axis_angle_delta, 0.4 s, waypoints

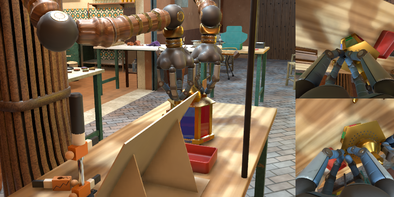R 606 -11 185, 3 9 -100, 98 18 5, 9, tips 0 -15 179, 24 1 183, 0 14 179, -14 -1 179. L 667 133 183, -4 -9 -100, 85 -52 1, 9, tips 0 15 179, 15 2 180, 0 -14 179, -15 0 179. Base. Camera 1033 -1124 474, -43 87 -24, 90 44 -2

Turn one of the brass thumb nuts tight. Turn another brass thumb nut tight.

right position: 0.0 -0.2 0.0; rotation: -0.04 -0.09 1.00 40.6; gripper: 0.9; thumb: 0.0 0.0 0.0; index: -1.0 -0.1 -0.4; middle: 0.0 -0.1 0.0; ring: -0.5 0.1 0.2
left position: -0.1 0.0 0.1; rotation: 0.03 0.08 1.00 41.1; gripper: 0.9; thumb: 0.0 0.0 0.0; index: -0.1 -0.2 -0.1; middle: 0.0 0.0 -0.1; ring: 0.0 0.0 0.0
base: 0.0 0.0 0.0
